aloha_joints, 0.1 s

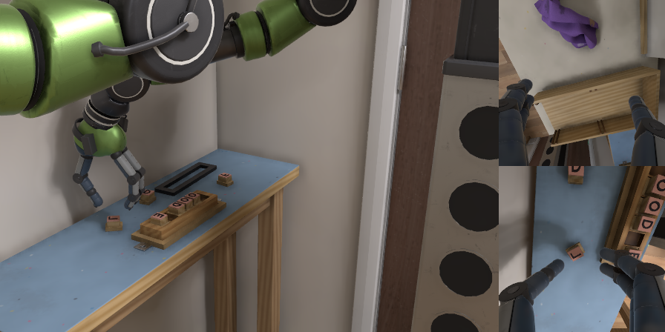R joints -44 20 57 -21 -48 -145, 477 121 62, -10 -7 -99, -95 -30 12, 48, tips 0 -33 145, 12 32 147, -12 32 147. L joints 77 25 73 42 -99 90, 282 728 218, 4 2 -100, 94 -33 3, 126, tips 0 75 145, 12 -74 147, -12 -74 147. Torso joints 809. Base. Camera -194 788 484, 47 -80 -37, -86 -51 0
[1.338, 0.441, 1.277, 0.738, -1.728, 1.568, 1.00, 0.000, 0.075, 0.145, 0.012, -0.074, 0.147, -0.012, -0.074, 0.147, -0.761, 0.341, 0.991, -0.365, -0.846, -2.522, 0.38, 0.000, -0.033, 0.145, 0.012, 0.032, 0.147, -0.012, 0.032, 0.147, 0.809, 0.000, 0.000, 0.000]

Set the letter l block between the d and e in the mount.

[1.339, 0.438, 1.283, 0.739, -1.731, 1.569, 1.00, 0.000, 0.075, 0.145, 0.012, -0.074, 0.147, -0.012, -0.074, 0.147, -0.764, 0.372, 0.922, -0.389, -0.805, -2.486, 0.38, 0.000, -0.034, 0.145, 0.012, 0.033, 0.147, -0.012, 0.032, 0.147, 0.809, 0.000, 0.000, 0.000]
